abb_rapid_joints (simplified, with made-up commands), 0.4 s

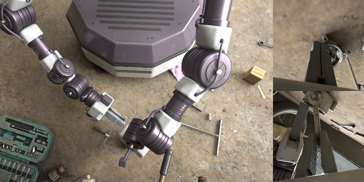R joints 16 34 -64 83 -2 13 -17, 466 -21 78, 52 81 -28, -69 20 -70, 10. L joints 53 2 -70 45 -62 -35 -105, 547 6 29, 11 -9 -99, -64 -77 0, 0. Torso joints 94. Camera 609 26 943, -30 -1 -95, -5 100 0
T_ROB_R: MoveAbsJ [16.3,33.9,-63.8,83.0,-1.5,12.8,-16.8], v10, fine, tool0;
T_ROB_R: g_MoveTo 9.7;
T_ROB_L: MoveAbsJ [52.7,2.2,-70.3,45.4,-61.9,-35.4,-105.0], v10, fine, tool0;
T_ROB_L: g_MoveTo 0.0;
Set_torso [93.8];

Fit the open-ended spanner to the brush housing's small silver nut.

T_ROB_R: MoveAbsJ [13.8,32.5,-65.5,80.9,4.2,15.4,-26.8], v50, fine, tool0;
T_ROB_R: g_MoveTo 0.0;
T_ROB_L: MoveAbsJ [52.0,2.1,-71.1,44.1,-59.5,-34.7,-106.5], v20, fine, tool0;
Set_torso [92.5];
